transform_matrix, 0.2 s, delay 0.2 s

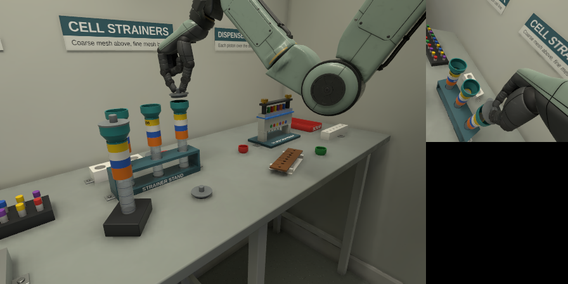R 478 403 257, 0 0 -100, 59 81 0, 0, tips 20 43 148, 22 70 150, 9 54 76, -13 51 68. Base. Camera -181 452 320, 92 -20 -33, -22 -98 -3
matrix: -0.806 0.592 0.003 0.478 0.592 0.806 -0.002 0.403 -0.004 0.000 -1.000 0.257; gripper: 0.000; thumb: 0.020 0.043 0.148; index: 0.022 0.070 0.150; middle: 0.009 0.054 0.076; ring: -0.013 0.051 0.068
base: 0.000 0.000 0.000

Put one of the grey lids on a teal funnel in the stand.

matrix: -0.806 0.592 0.000 0.478 0.592 0.806 -0.001 0.404 0.000 -0.001 -1.000 0.254; thumb: 0.021 0.053 0.145; index: 0.023 0.060 0.147; middle: 0.008 0.054 0.076; ring: -0.013 0.051 0.069
